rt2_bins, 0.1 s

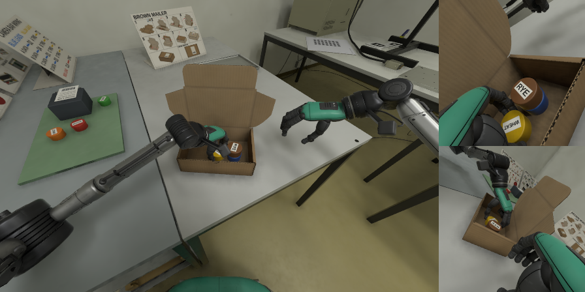R 547 -235 831, 8 24 -97, 32 91 25, 50, tips 15 14 124, 21 79 125, 4 80 125, -13 80 122, -27 82 109. L 553 5 746, 6 -5 -100, -84 53 -8, 45, tips 15 -16 124, 24 -75 126, 6 -75 125, -10 -43 56, -22 -42 51. Base. Head 0 34. Camera 195 0 1186, 66 0 -75, 0 -100 0

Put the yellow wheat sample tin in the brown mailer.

0 128 128 128 128 128 128 122 128 128 128 128 128 128 128 128 128 128 128 128 128 128 128 128 128 128 128 128 128 175 128 132 129 128 126 128 128 126 129 128 128 128 128 128 128 128 128 128 128 128
